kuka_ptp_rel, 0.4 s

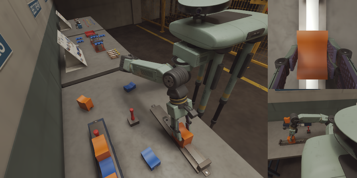R joints 19 110 -65 116 -65 82 14, 489 352 75, -1 35 -94, 100 1 -1, 46. Torso joints 520. Base. Camera 766 583 598, -25 -73 -64, -91 40 -9

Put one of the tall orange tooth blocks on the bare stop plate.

PTP_REL {A1 -11.48, A2 -0.77, A3 -3.71, A4 -8.51, A5 -4.73, A6 1.34, A7 1.83}
GRIP(33.0)
